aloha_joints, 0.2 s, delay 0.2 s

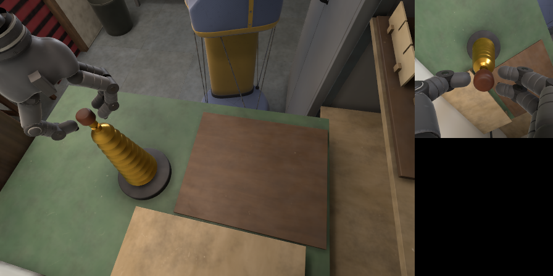R joints 149 31 -146 92 -72 47 9, 784 -365 1271, 1 1 -100, -58 82 0, 40, tips 0 -32 158, 15 31 160, -15 30 160. Torso joints 653. Base. Camera 1039 -103 1624, -47 -7 -88, 5 99 -10
[2.597, 0.536, -2.548, 1.599, -1.251, 0.814, 0.148, 0.26, 0.000, -0.032, 0.158, 0.015, 0.031, 0.160, -0.015, 0.030, 0.160, 0.653, 0.000, 0.000, 0.000]

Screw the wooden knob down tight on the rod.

[2.596, 0.533, -2.551, 1.596, -1.252, 0.818, -0.625, 0.26, 0.000, -0.032, 0.158, 0.015, 0.031, 0.160, -0.015, 0.030, 0.160, 0.654, 0.000, 0.000, 0.000]
